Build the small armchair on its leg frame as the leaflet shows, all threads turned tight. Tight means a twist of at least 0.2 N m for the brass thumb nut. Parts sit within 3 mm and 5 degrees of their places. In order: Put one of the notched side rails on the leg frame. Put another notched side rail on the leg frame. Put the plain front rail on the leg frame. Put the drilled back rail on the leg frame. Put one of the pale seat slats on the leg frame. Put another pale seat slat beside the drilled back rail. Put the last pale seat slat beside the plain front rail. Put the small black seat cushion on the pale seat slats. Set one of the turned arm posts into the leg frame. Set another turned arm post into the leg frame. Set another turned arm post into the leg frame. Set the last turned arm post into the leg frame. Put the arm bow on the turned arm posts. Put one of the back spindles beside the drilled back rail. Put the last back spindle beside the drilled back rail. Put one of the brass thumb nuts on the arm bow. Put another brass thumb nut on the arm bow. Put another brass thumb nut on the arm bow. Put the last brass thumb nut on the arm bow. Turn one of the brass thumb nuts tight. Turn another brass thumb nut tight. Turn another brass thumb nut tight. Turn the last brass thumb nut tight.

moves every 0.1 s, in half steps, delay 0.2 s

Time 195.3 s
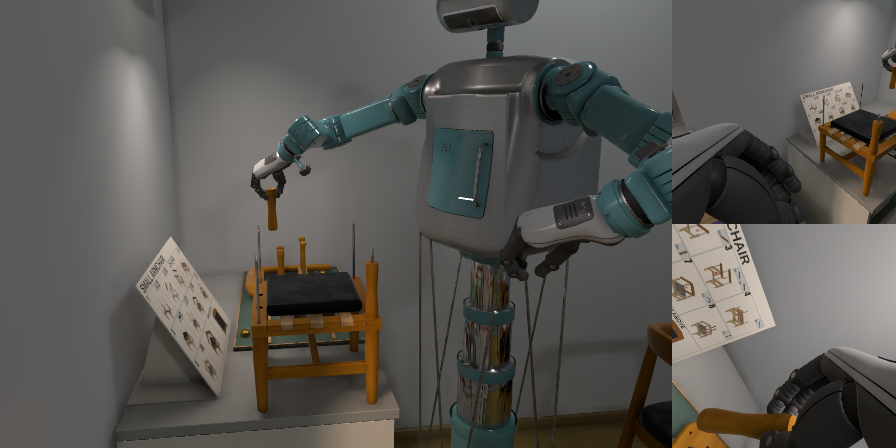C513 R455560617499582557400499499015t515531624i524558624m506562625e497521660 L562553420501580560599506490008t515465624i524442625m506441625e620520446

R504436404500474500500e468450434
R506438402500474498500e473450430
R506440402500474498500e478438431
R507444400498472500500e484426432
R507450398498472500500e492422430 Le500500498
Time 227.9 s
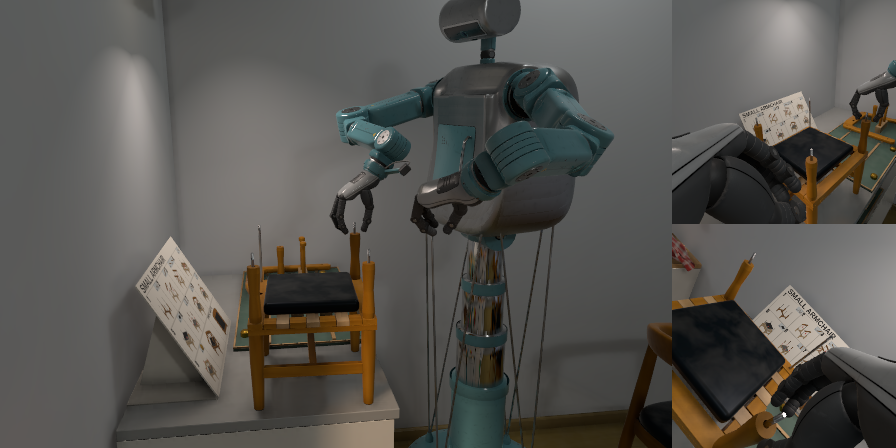C513 R510574579501600500403501477034t515523624i524571625m506571625e512516655 L544553479512580559596506472008t515465624i524442625m506441625e606520495

R459526604502522500500e483512586
R458532602502520500500e490514587
R458536600500520500500e494512590
R458536602500522500500e500512588
R458536602502522500500e506510585
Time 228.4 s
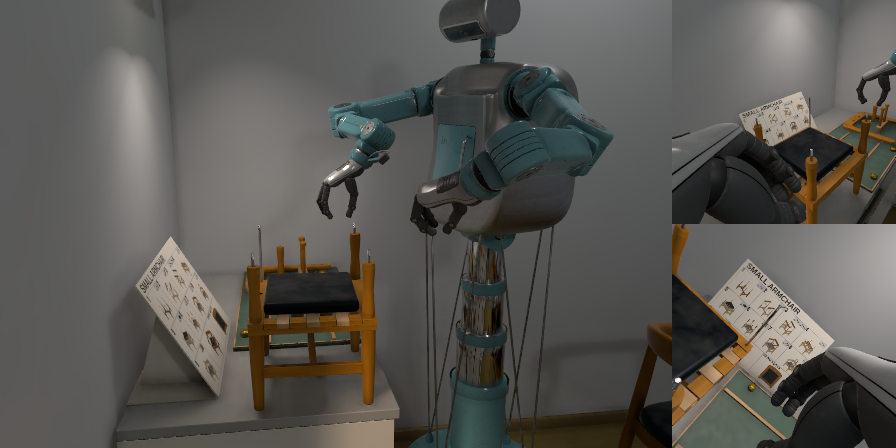C513 R500572602501600500400501493034t515522624i524571625m506572625e507515674 L543553480512580559596507472008t515465624i524442625m506441625e606520495

R458534600502520500500e509506582
R458536600500520500500e515508581
R458534602500522500500e519504580
R458534602500522500500e521502573
R458534602502522500500e524502568
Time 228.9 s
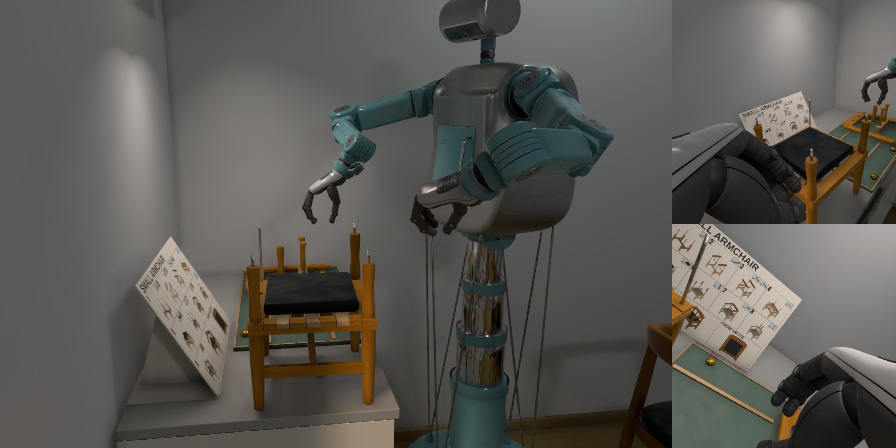C513 R489582628501600499401501512034t515522624i524571625m506572625e509517697 L543553480512580559596506472008t515465624i524442625m506441625e606520495

R458536600502522501500e525502564
R458534600500522502500e526498558
R460536602500522500500
R458534602500522500500
R458534600500520500500
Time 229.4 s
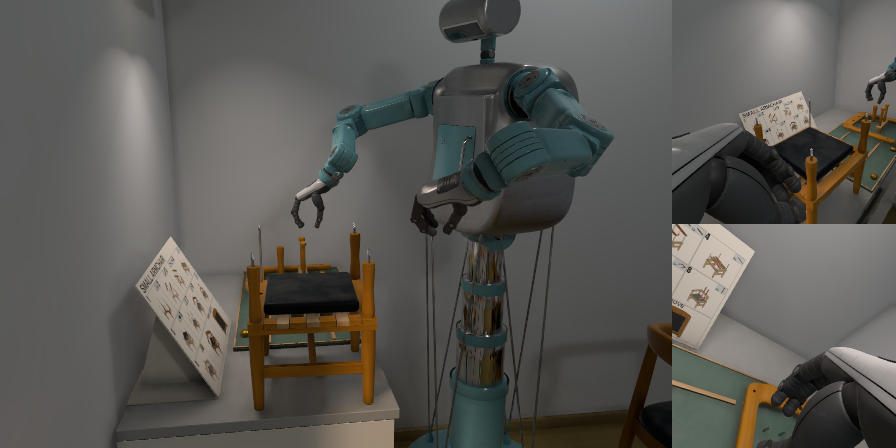C513 R478591655501600500405501532034t515522624i524571625m506572625e515518715 L543553480512580559596506472008t515465624i524442625m506441625e606520495

R458534600500520500500
R458534600500522502500e519496528
R458534602500522502500
R458532600500520502500
R458534602502520500500
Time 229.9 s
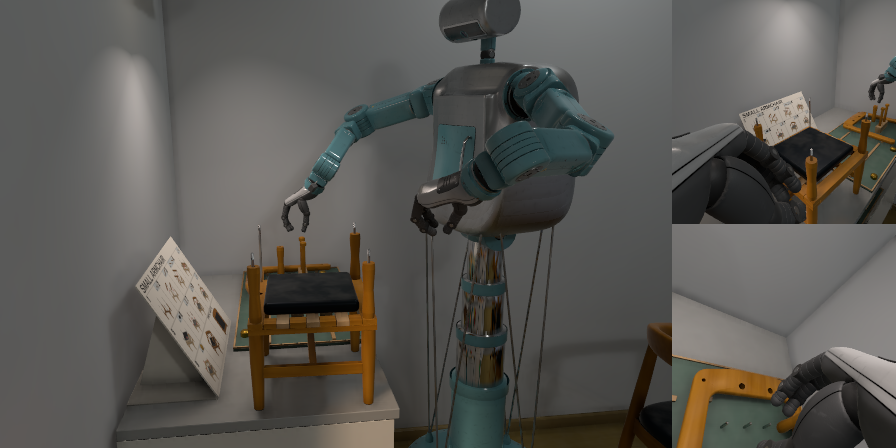C513 R467600682501600499413501550034t515522624i524571625m506572625e522518726 L544553480512580559596506472008t515465624i524442625m506441625e606520495

R458534602500522500500
R458536600500522502500e501510496
R459540598500520502500e495514487
R463544587500516502500
R477552559500512500500
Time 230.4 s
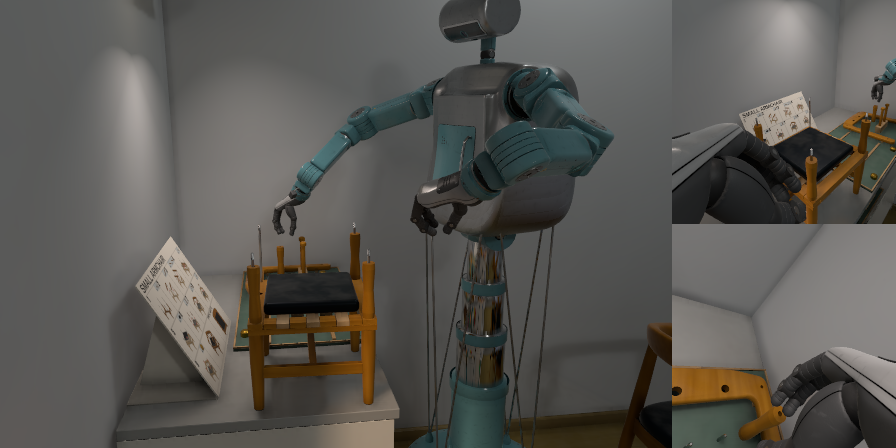C513 R456609709501600499424501566034t515522624i524571625m506572625e524520728 L544553480512580559596506472008t515465624i524442625m506441625e606520495

R490552529
R497534507
R500512500502500501500
hold
R500500500
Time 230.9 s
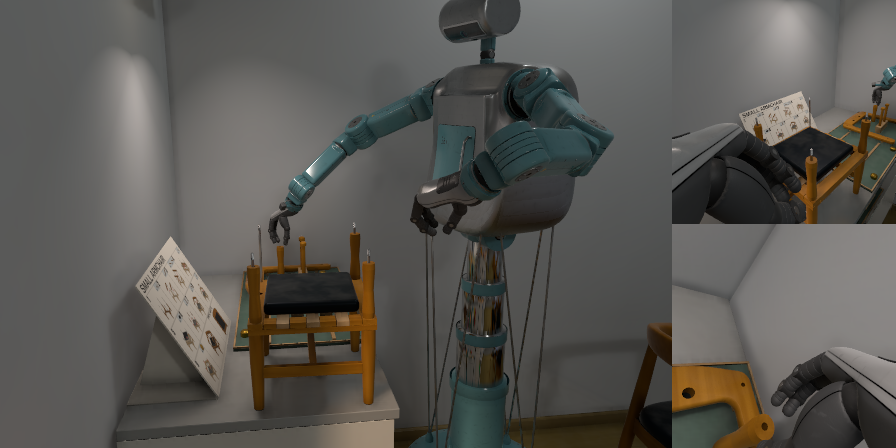C513 R450621722501600499430501572034t515522624i524571625m506572625e522527722 L543553480512580559596506472008t515465624i524442625m506441625e606520495

hold
R498510500
R496524501
R496534499
R498538499
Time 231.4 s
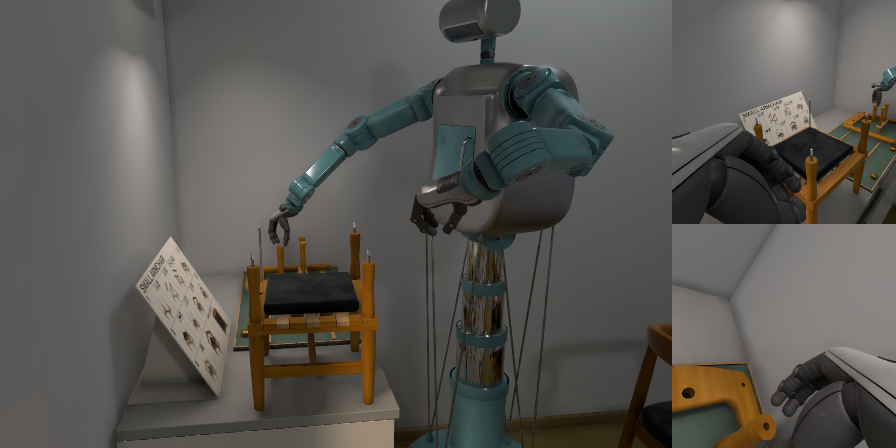C513 R450622722500600500430500572034t515522624i524571625m506572625e522528721 L544553480512580559596506472008t515465624i524442625m506441625e606520495

R500528498
R500512500
hold
R500500500t501500500
Rt501505500i499495500m500495500
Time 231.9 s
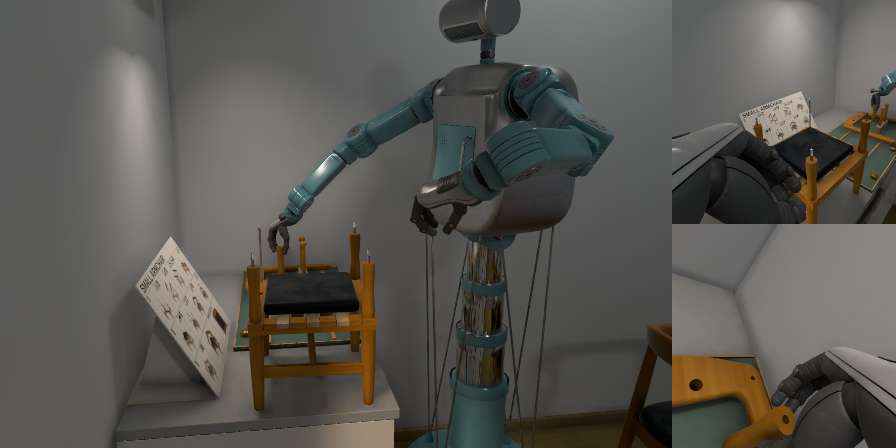C513 R450629722500600500430500572034t515522624i524571625m506572625e522533715 L543553480512580559596506472008t515465624i524442625m506441625e606520495

hold
Ri500495500m500495500
Rt500504500i500495500m500495500
Ri500495500m500495500
Rt499503500i500495500m500495500
Rt499504500i500495500m500495500
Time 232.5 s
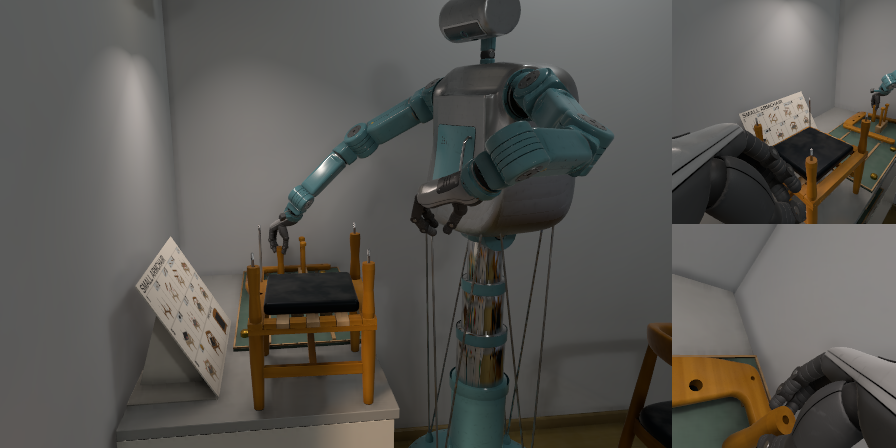C513 R450629722500600500430500572023t516528624i524565625m506566625e522533715 L544553480512580559596506472008t515465624i524442625m506441625e606520495

Rt500499500i500495500m500501500
Rt500504499i500498499m500498499
Rt501512497i499496498m500495498
Rt502519494i498494497m499492496
Rt502514496i499495498m499494497
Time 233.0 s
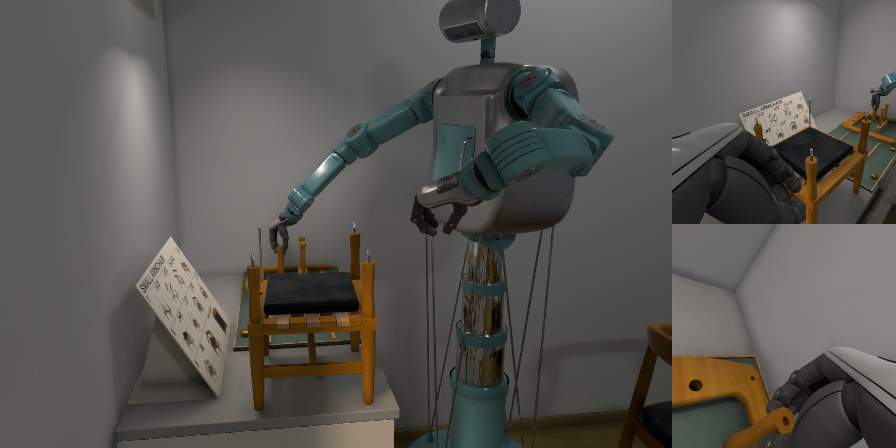C513 R450629722500600500430500572018t515528625i524560626m506563625e522533715 L544553480512580559596506472008t515465624i524442625m506441625e606520495

Ri499494498m500493497
Ri499493498
Rt501513496
Rt501514496m499492498
hold
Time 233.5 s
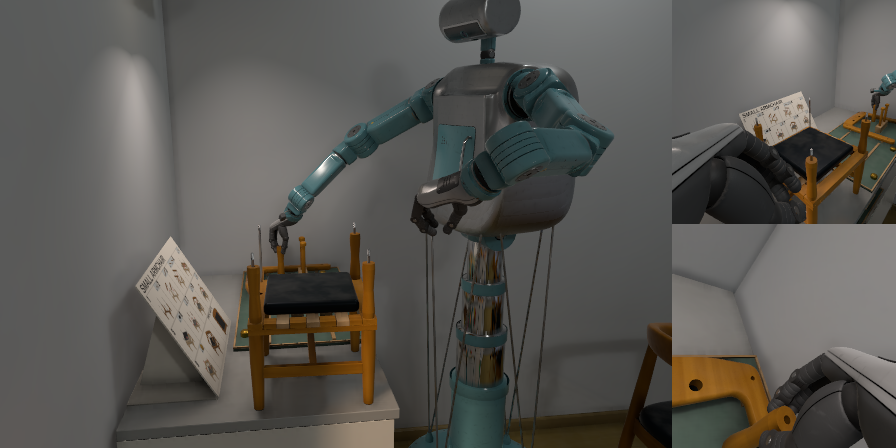C513 R450629722500600500430500572015t516531624i524560625m507562625e522533715 L543553480512580559596506472008t515465624i524442625m506441625e606520495

Rt501515496i499493498m499492497
hold
R500494500t501516495i499492497
R500470500m500492497
R500442498
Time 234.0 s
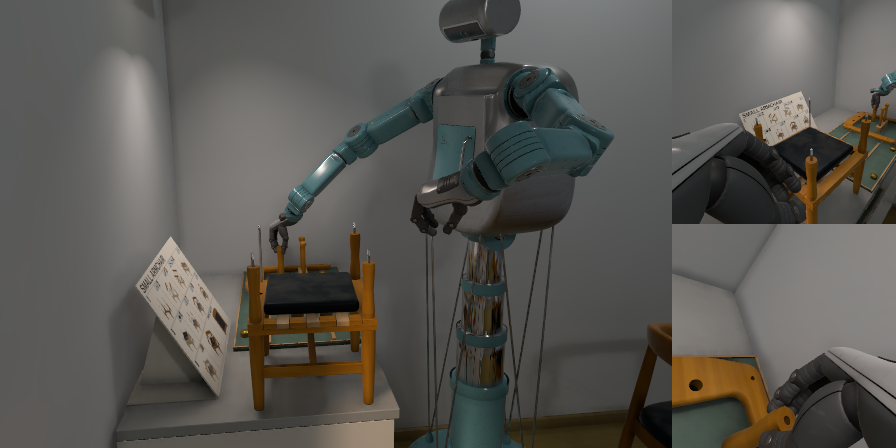C513 R450629722500600500430500572015t516531624i524560625m506561625e522533715 L544553480512580559596506472008t515465624i524442625m506441625e606520495

R500416490t501517494m500491496e501438549
R502404475
R504410448t501519494
R503424425m499490496
R504434411
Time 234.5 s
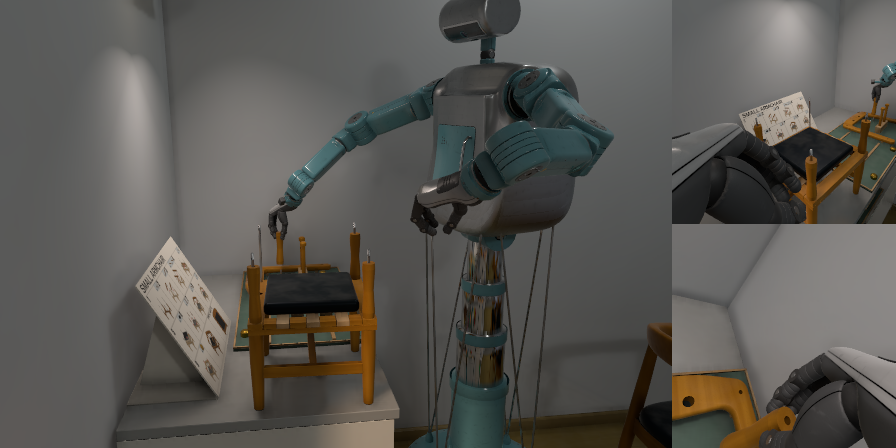C513 R450613719500600500430500572015t516531624i524559625m506561625e522522725 L544553480512580559596506472008t515465624i524442625m506441625e606520495

R505438408
R505438406e478476476
R505438408
R505438408
R505438408
